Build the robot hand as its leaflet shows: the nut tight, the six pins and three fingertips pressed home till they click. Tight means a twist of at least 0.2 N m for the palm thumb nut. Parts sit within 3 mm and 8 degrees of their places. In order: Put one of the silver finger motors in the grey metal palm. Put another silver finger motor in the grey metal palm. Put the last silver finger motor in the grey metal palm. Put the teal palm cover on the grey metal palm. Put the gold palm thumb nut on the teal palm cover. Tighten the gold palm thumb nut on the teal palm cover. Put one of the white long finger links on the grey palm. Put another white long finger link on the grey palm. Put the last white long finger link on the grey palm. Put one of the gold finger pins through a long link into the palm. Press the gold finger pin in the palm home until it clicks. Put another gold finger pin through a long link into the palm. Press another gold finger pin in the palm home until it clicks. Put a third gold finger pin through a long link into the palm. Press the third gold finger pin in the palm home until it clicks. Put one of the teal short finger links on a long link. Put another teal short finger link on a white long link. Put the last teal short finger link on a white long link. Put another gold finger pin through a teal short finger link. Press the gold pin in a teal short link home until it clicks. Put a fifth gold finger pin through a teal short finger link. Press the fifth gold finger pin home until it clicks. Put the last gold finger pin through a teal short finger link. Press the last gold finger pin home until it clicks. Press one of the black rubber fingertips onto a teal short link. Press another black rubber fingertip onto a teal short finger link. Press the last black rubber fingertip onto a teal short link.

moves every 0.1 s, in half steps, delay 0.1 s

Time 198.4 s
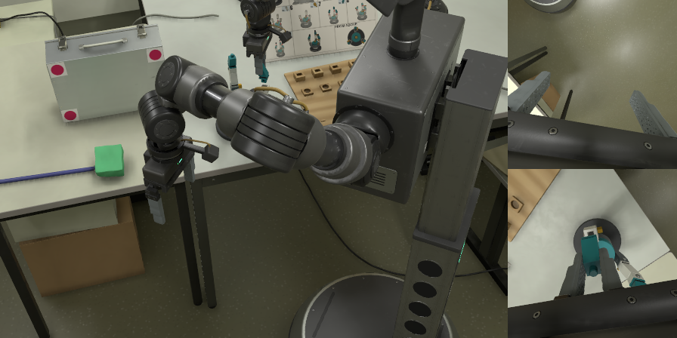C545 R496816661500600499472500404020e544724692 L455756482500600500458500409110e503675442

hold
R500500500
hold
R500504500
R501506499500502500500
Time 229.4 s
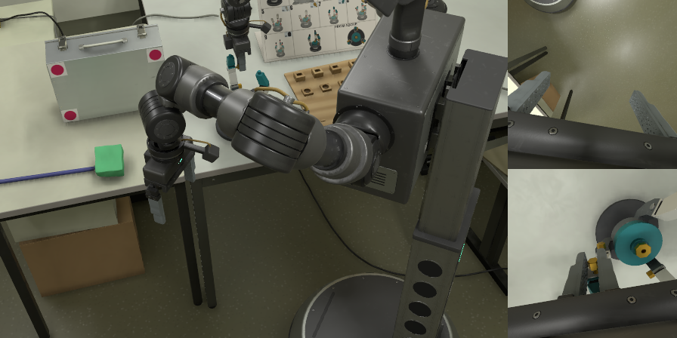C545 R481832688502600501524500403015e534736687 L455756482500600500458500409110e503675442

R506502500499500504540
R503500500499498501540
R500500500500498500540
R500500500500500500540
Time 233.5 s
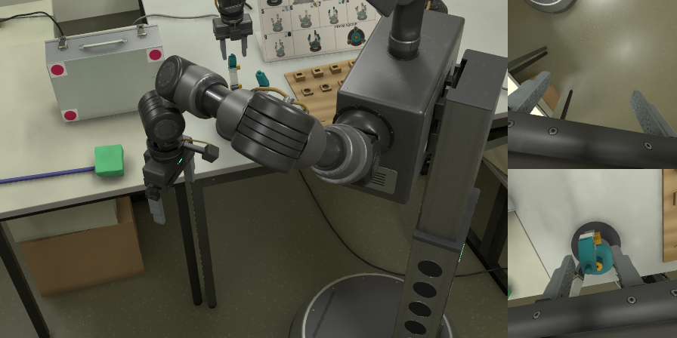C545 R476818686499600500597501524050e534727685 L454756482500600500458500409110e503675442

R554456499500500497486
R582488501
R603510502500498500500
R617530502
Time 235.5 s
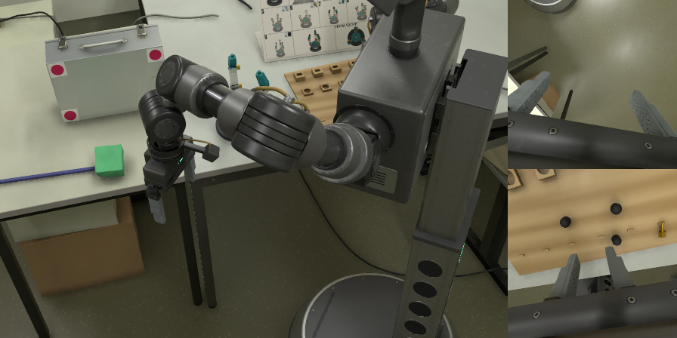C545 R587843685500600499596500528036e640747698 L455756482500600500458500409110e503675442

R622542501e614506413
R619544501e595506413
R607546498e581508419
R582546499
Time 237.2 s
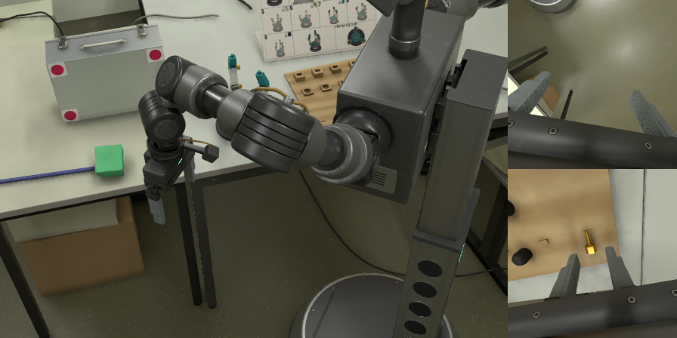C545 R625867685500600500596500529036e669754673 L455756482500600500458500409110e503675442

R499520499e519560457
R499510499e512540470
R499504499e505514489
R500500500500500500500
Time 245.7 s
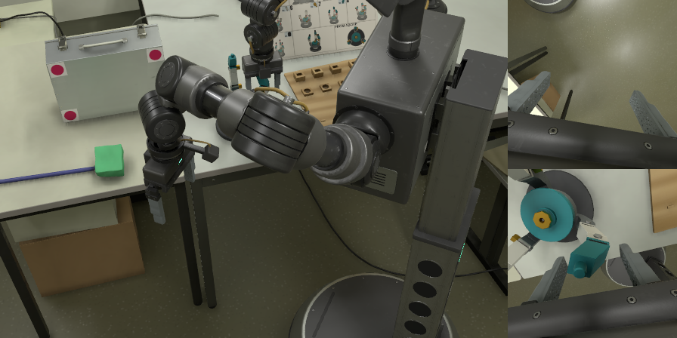C545 R498832657500600500595499530072e538733689 L455756482500600500458500409110e503675442

R500494517499390501500
R497498509500390500500e499484499
R496500504500398500500e493482493
R497502500500432500500
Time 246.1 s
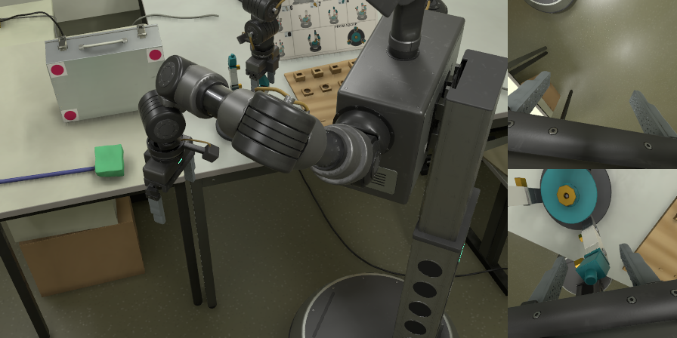C545 R498831659500600500546500589072e540730690 L455756482500600500458500409110e503675442

R500504500500474500460
R500504500500496500460
R500504500500500500460
R500504500500500500460
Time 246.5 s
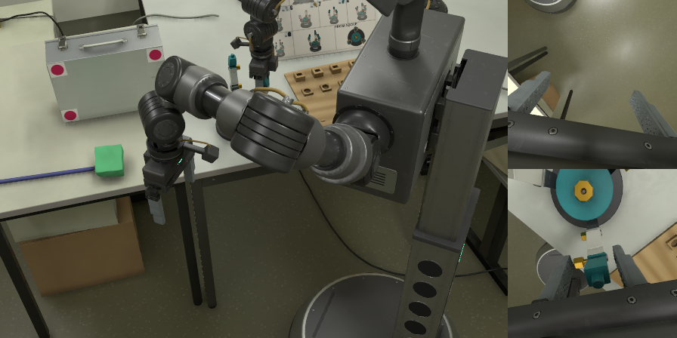C545 R497832659500600500527500596048e539728689 L455756482500600500458500409110e503675442

R500502500500500500460
R500502500499500501464
hold
hold
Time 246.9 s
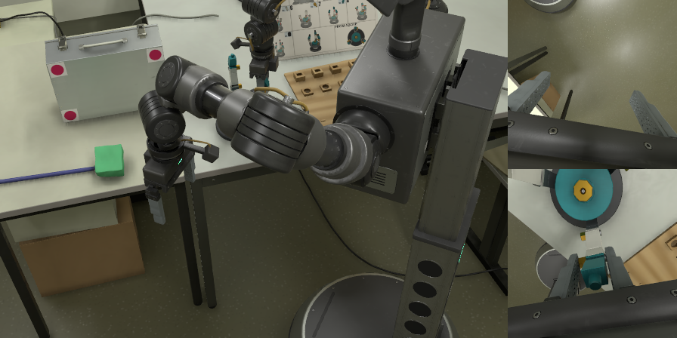C545 R498832660500600500527500596035e539729689 L455756482500600500458500409110e503675442

R499502499500502500500
hold
hold
hold
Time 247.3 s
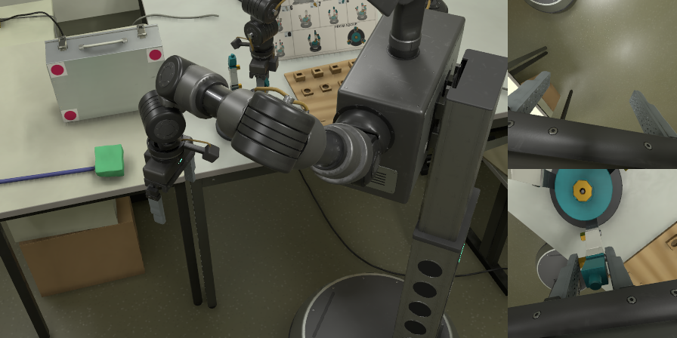C545 R498832660500600501528499596035e539729689 L455756482500600500458500409110e503675442

hold
R500502500499500501515
hold
hold
hold
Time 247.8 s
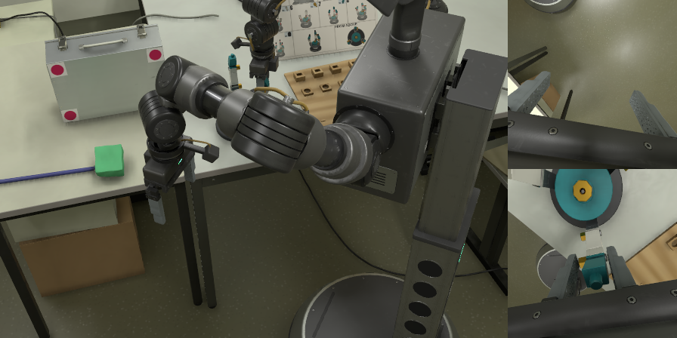C545 R498832660500600500528500596039e539729689 L455756482500600500458500409110e503675442

hold
hold
R500488500
R500474500
R499452499
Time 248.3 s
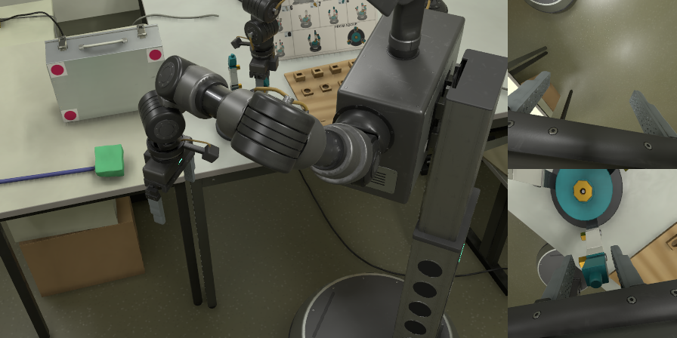C545 R497831660499600500528500596050e539729689 L455756482500600500458500409110e503675442

R501438499
R504424501
R511422505
R527442512e534456508
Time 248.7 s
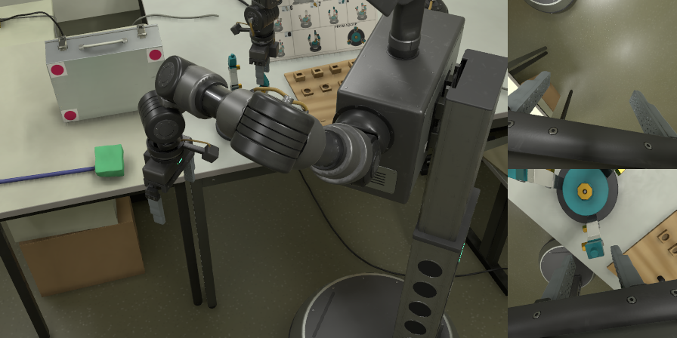C545 R498818660499600500528500596050e542721690 L455756482500600500458500409110e503675442

R547474520501500499490
R571512530
R588540538
R603558543499500499500e584562556
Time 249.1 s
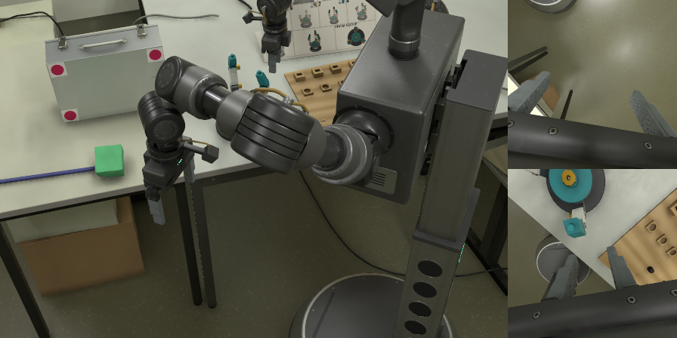C545 R509815664499600501528499596040e551716694 L454756482500600500458500409110e503675442

R606562546
R608568546
R608566543e610570539
R607566542
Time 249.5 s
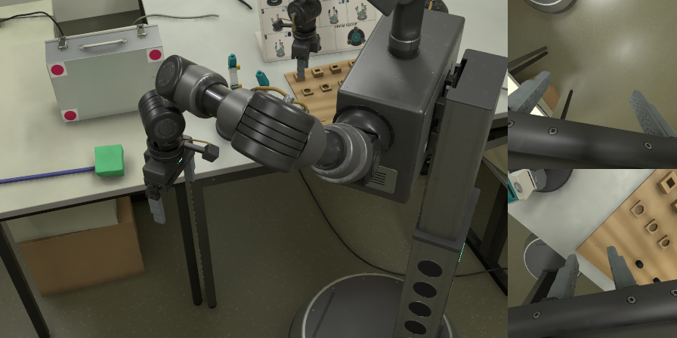C545 R530828673500600500528500596040e570728705 L455756482500600500458500409110e503675442

R608566543e623568522
R607566545e625556512
R608568546e630552500
R601566542e619542492
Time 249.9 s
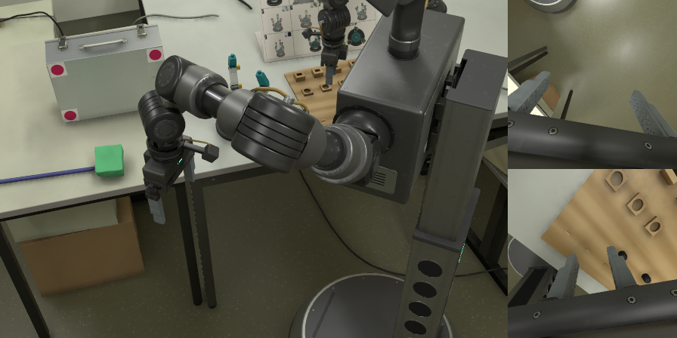C545 R550840681500600500528500596040e595742709 L455756482500600500458500409110e503675442

R591566538
R574562530
R551554522
R529542514
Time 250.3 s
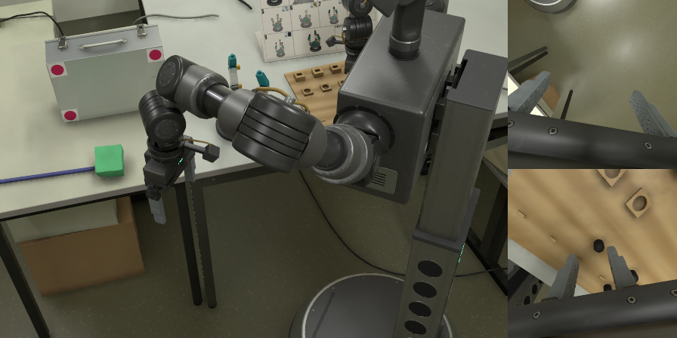C545 R570855689500600500528500596040e615748707 L455756482500600500458500409110e503675442

R511528505
R503514500
hold
R500500500
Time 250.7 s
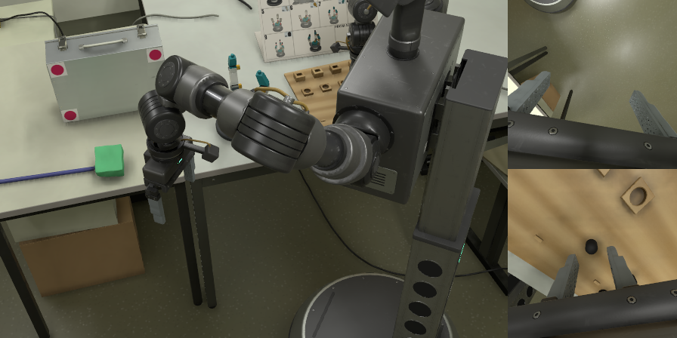C545 R573860690500600500528500596040e617750706 L455756482500600500458500409110e503675442

hold
hold
R500506500
R500516497
R500526497500498500500
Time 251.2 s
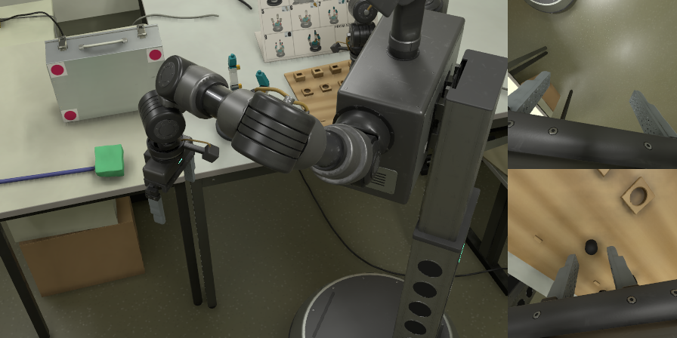C545 R573861690500600500528500596040e616750706 L455756482500600500458500409110e503675442

R500534497
R499534499
R500532500
R500524500
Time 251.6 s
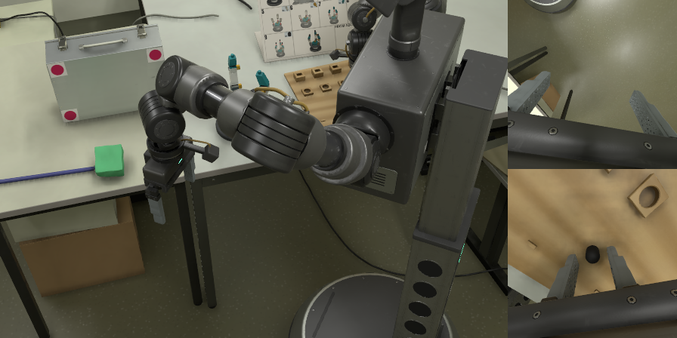C545 R573868690500600500527500596040e613753707 L455756482500600500458500409110e503675442

R503516500
R501506499
R500502500
hold
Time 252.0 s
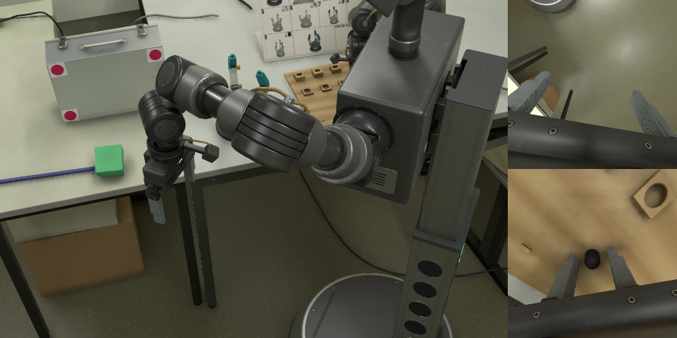C545 R573871690500600500527500596040e611754707 L455756482500600500458500409110e503675442

R500500500500500500460
hold
hold
hold
hold
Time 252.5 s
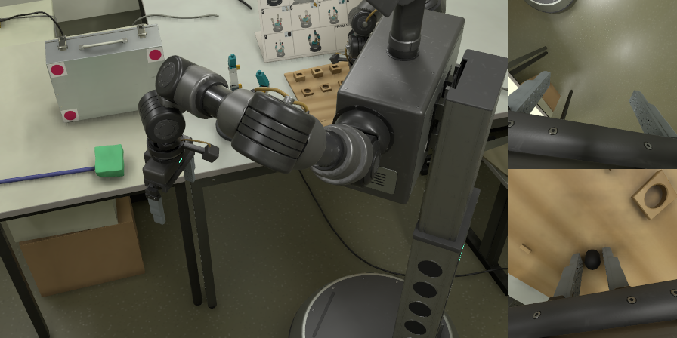C545 R573871690500600500527500596022e611755707 L455756482500600500458500409110e503675442

hold
hold
hold
R500488500
R497474500
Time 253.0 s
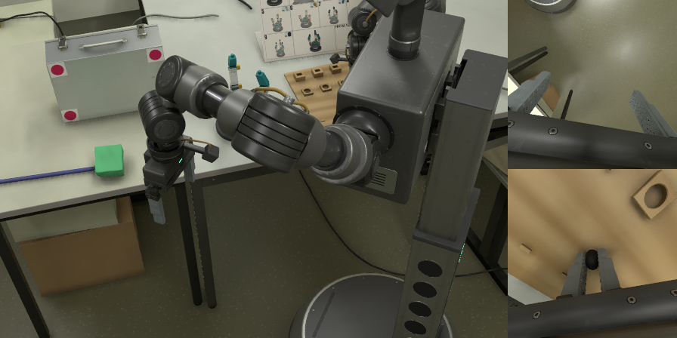C545 R573871690500600500527500596017e611754707 L455756482500600500458500409110e503675442

R490456496
R480440492
R459426485
R437420478
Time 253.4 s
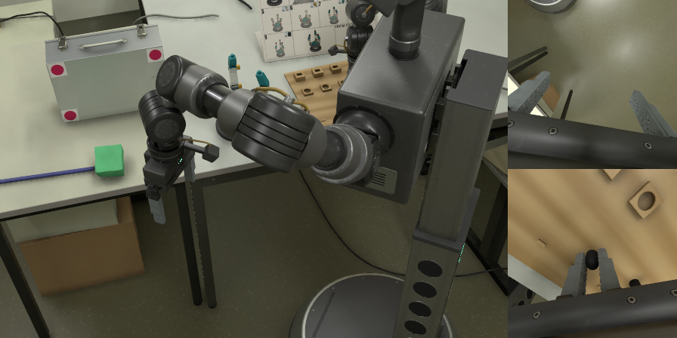C545 R570861689499600500527500596017e614751707 L455756482500600500458500409110e503675442

R416420472
R399422466
R393426464
R393426464
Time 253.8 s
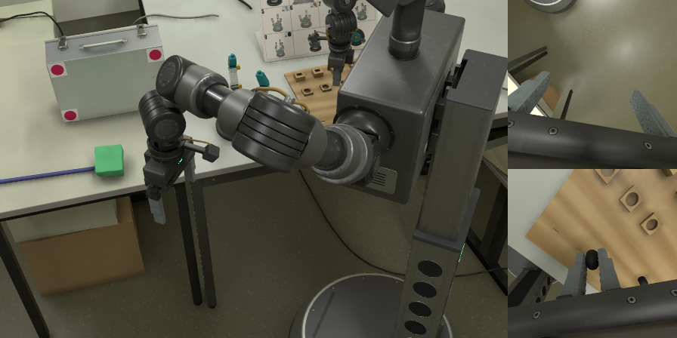C545 R552844683499600500527500596017e602747709 L455756482500600500458500409110e503675442

R392424462
R392424462e387444485
R393426464e389428477
R393424464e393418467
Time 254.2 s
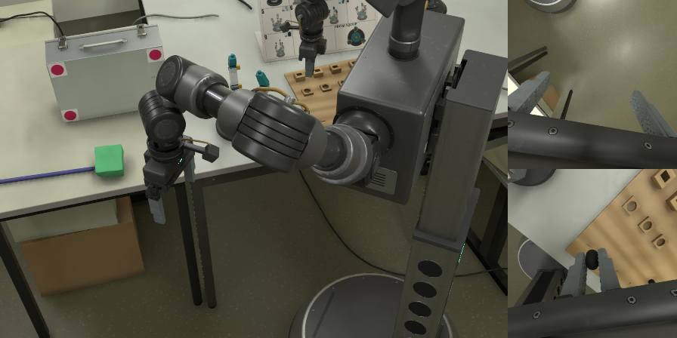C545 R533831677500600500527500596017e580740708 L455756482500600500458500409110e503675442

R392424462e402424461
R395430462e407430452
R389436462e407436444
R386446462e413450441
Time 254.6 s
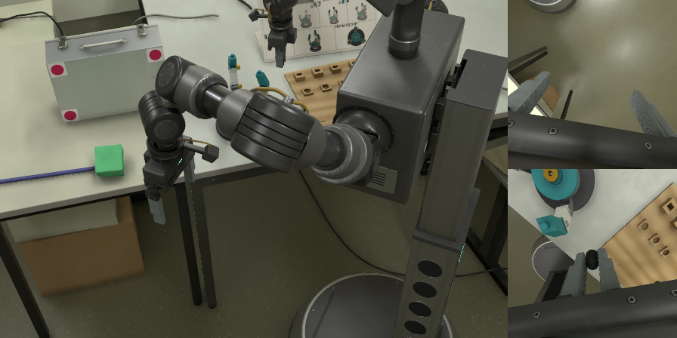C545 R508814668500600500527500596017e558724700 L455756482500600500458500409110e503675442

R383458460
R379468458
R383484460
R390494461500500503500
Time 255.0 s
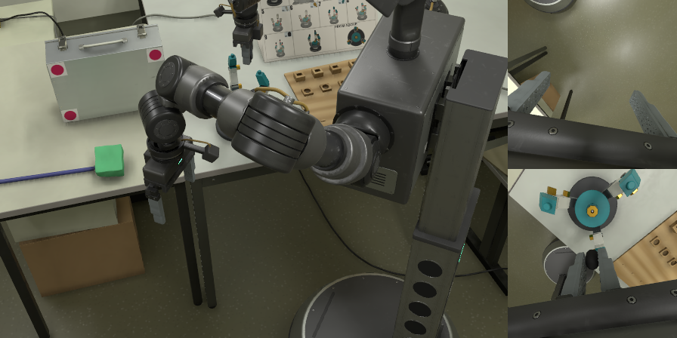C545 R484806661501600500527500596017e539717686 L455756482500600500458500409110e503675442

R413506469
R437514478
R466522489
R486520497
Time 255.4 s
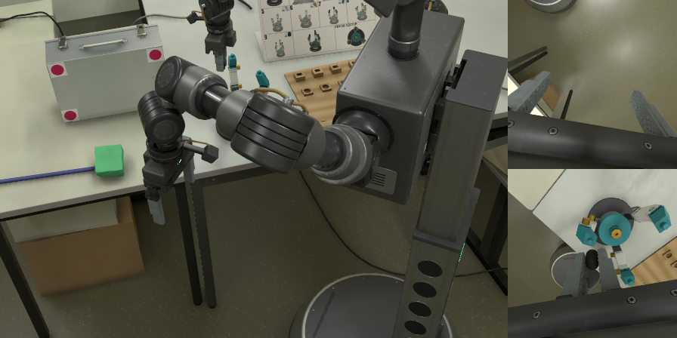C545 R468807655500600500527500596017e524719673 L454756482500600500458500409110e503675442

R497514503
hold
hold
hold
R500504500
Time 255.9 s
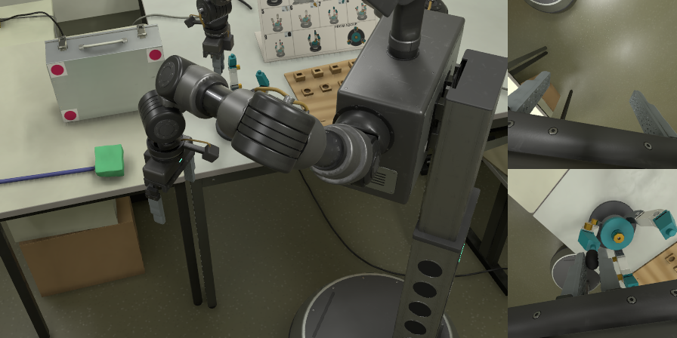C545 R466810655499600500527500596017e523721671 L455756482500600500458500409110e503675442

R501510501
R501518501
R501520501
R501520499
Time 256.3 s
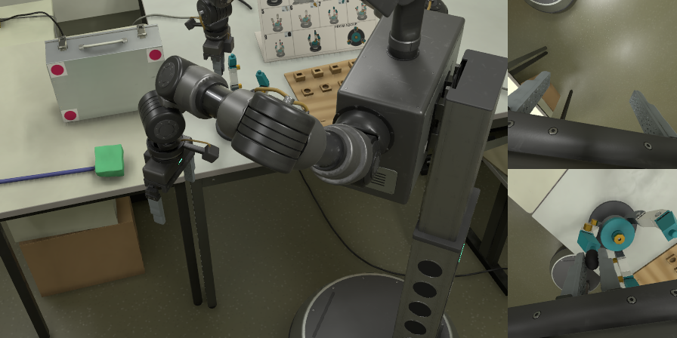C545 R467812655499600500527500596017e522722671 L455756482500600500458500409110e503675442

R501518499
R500516500
R501514501
R501516501
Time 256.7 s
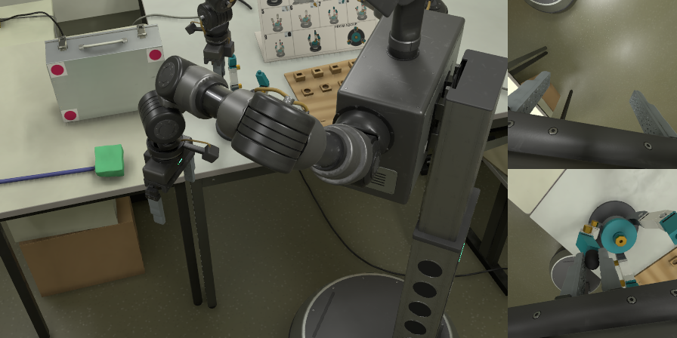C545 R467815655499600500527500596019e522725672 L455756482500600500458500409110e503675442

R500518500
R500520500500500497500
R500520500
hold
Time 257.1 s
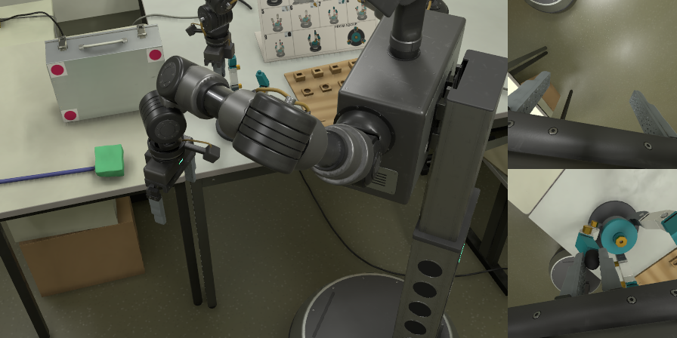C545 R467817655500600500527500596019e522726671 L455756482500600500458500409110e503675442

hold
hold
R500506500
R500500500500500500517
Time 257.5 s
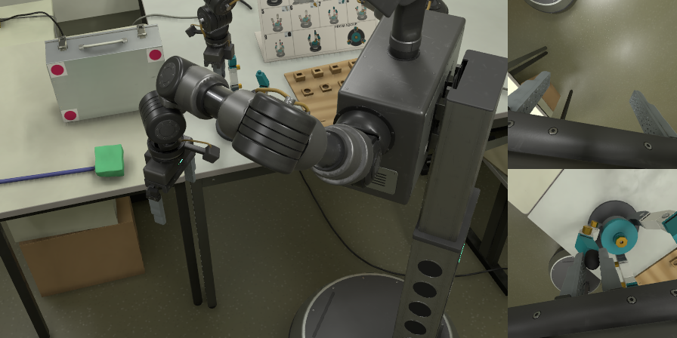C545 R467817655500600500527500596019e521726671 L455756482500600500458500409110e503675442

hold
hold
hold
hold
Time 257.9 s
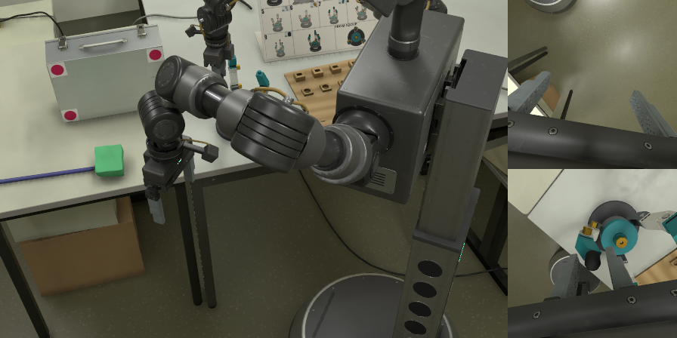C545 R466818655500600500527500596036e521726671 L454756482500600500458500409110e503675442

hold
hold
R500488500
R501474501
R504456501
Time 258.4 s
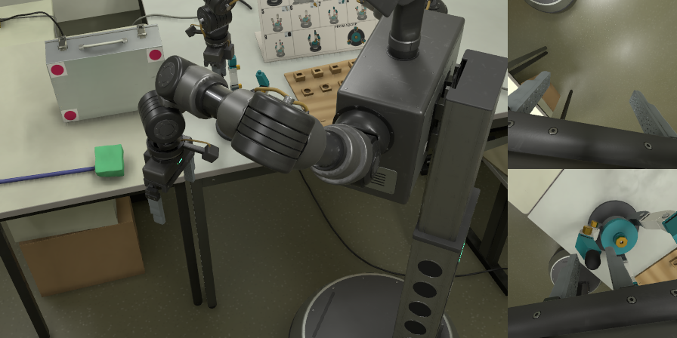C545 R467817655500600500527500596036e521726671 L454756482500600500458500409110e503675442

R510444504
R527444509e527456518
R550456517500500500504e543462536
R578482525e563476558
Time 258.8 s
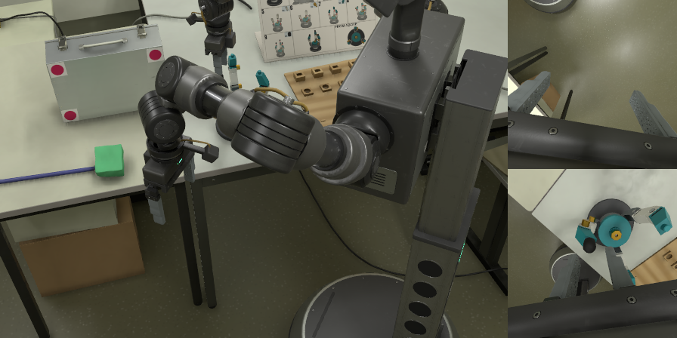C545 R469807655500600501527500596036e525719673 L454756482500600500458500409110e503675442

R602504535
R615520542499502499500
R621528542
R622534540
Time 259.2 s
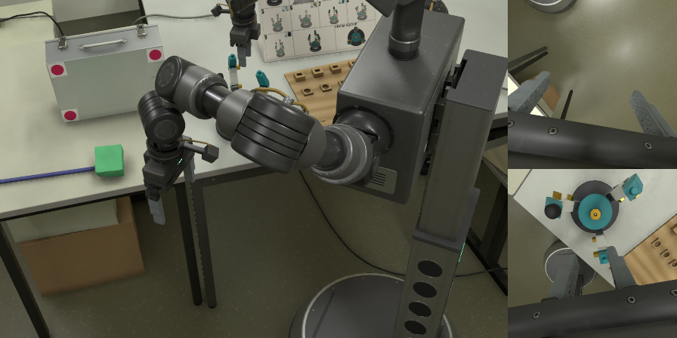C545 R488806662499600501528500596040e540716687 L455756482500600500458500409110e503675442

R621540539
R620546540
R618552539
R615554539e598538539
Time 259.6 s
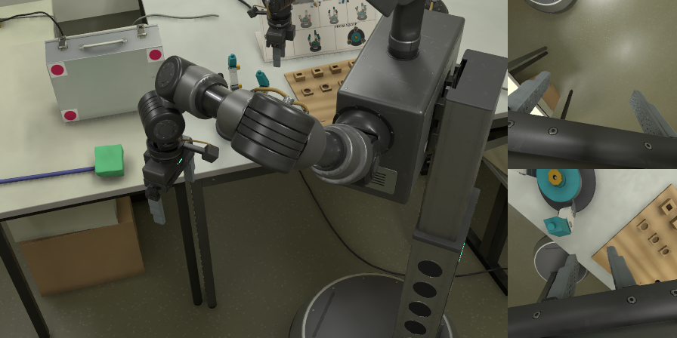C545 R513814670500600500528500596040e561722700 L455756482500600500458500409110e503675442

R617554540e608538535
R615552539e617542529
R618554539e622548520
R617554538e628546512
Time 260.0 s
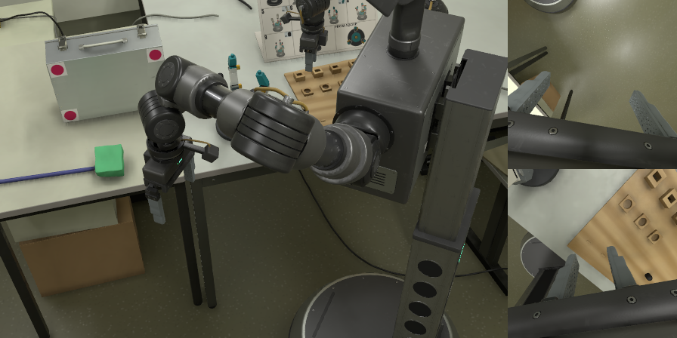C545 R537825678500600500528500596040e583731708 L454756482500600500458500409110e503675442

R617556538e634550502
R618556539e640554490
R615554539
R615552539
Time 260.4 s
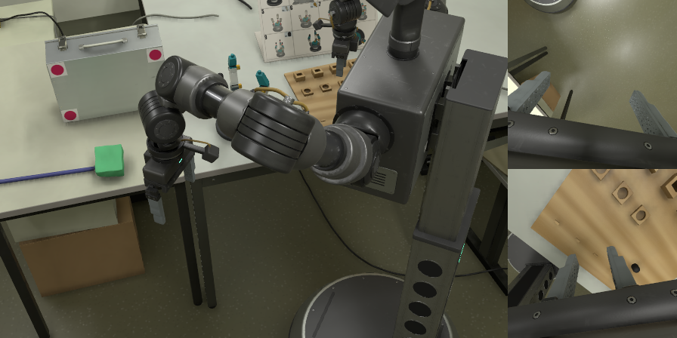C545 R561837686500600500528500596040e611741708 L455756482500600500458500409110e503675442

R615554539e625526460
R611556535e603510460
R601558534e579498465
R580554527e549496475
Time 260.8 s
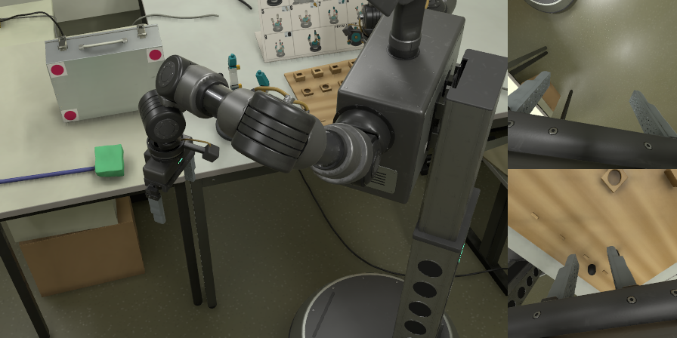C545 R584848693500600500528500596040e636747700 L455756482500600500458500409110e503674442

R556548520e522494488
R531538514e500494500
R516528507
R503514500
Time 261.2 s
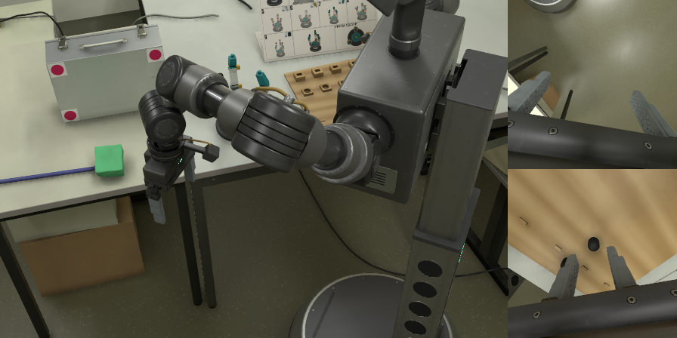C545 R597858698500600500528500596040e642746697 L455756482500600500458500409110e503675442

hold
hold
hold
hold
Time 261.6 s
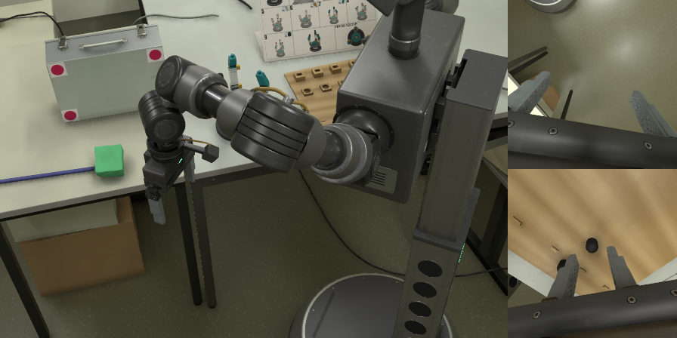C545 R598860698500600500528500596040e641746697 L455756482500600500458500409110e503675442

hold
hold
R497500500
hold
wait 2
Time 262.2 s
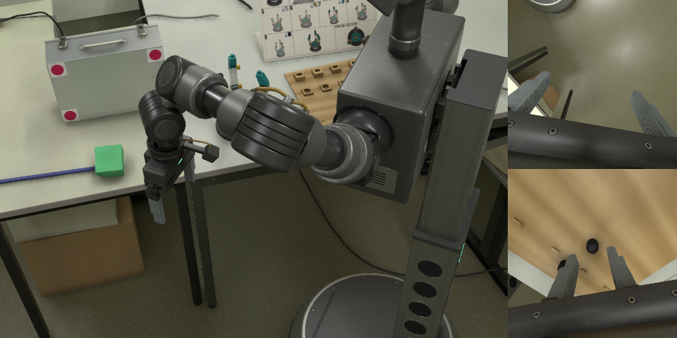C545 R597860698500600500528500596040e641746697 L455756482500600500458500409110e503675442

R500508500
R501516499
R503528500
R501534501
R500536500
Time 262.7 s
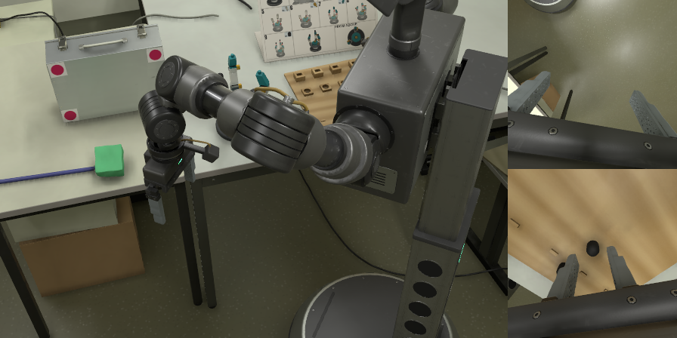C545 R598863698500600500528500596040e638747699 L455756482500600500458500409110e503675442

R500532500
R500524500
R501516499
hold
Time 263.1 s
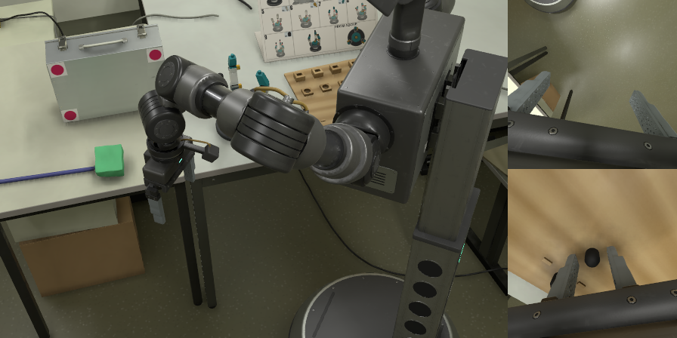C545 R598870698500600500528500596040e633749701 L455756482500600500458500409110e503675442

hold
hold
R499500501500498500460
hold
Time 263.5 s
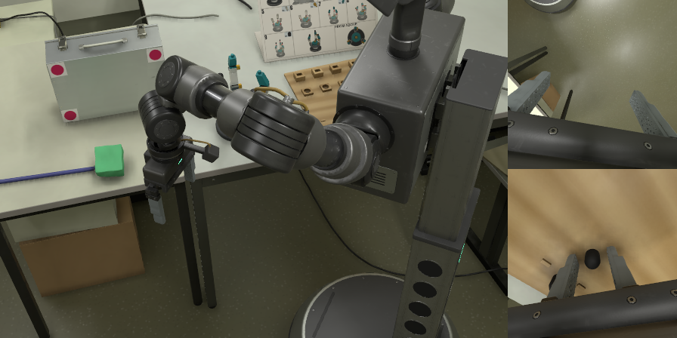C545 R598871698500600500528500596040e632749701 L455756482500600500458500409110e503675442

hold
hold
hold
hold
hold
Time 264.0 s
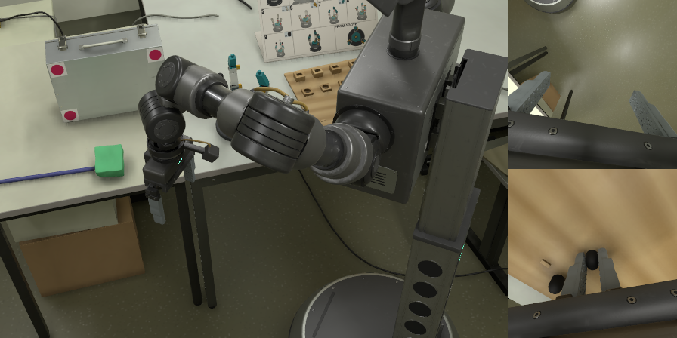C545 R598871698500600500527500596017e632749702 L455756482500600500458500409110e503675442

hold
R500488497
R499476499
R490458499
R480446498
R456438494499500499500
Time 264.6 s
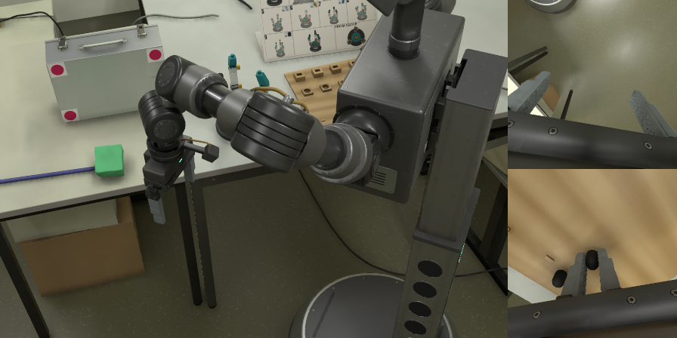C545 R597866697500600500527500596017e635747700 L455756482500600500458500409110e503675442

R433434491
R408438489
R392444488
R381446485
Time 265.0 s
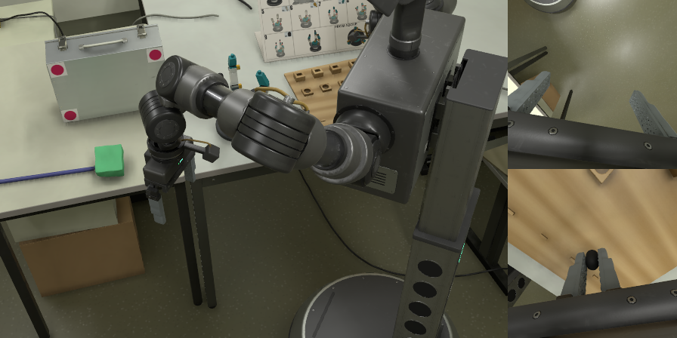C545 R585853696500600500527500596017e633747701 L455756482500600500458500409110e503675442

R381448485
R382448484
R382446484
R382446484e384478513
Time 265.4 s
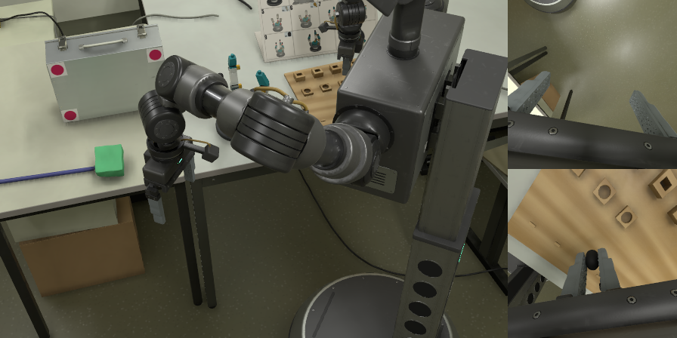C545 R560842693500600500527500596017e613747707 L455756482500600500458500409110e503675442

R381448485e383470504
R381448485e381454496
R381446485e380444487
R381444485e386438479
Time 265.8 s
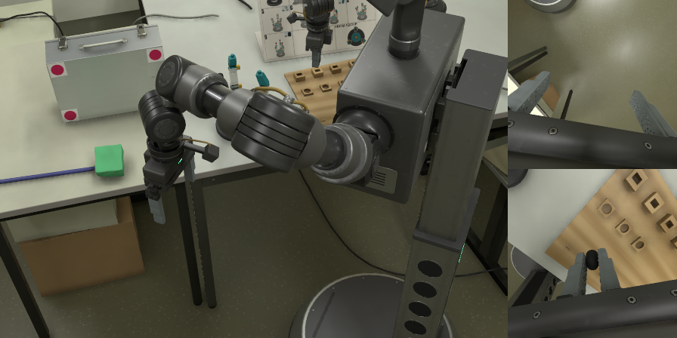C545 R536831690500600499527501596017e589741709 L455756482500600500458500409110e503675442

R382446484501502501500e388448469
R384448485e396450464
R384446485e399448455
R384446485e400454448
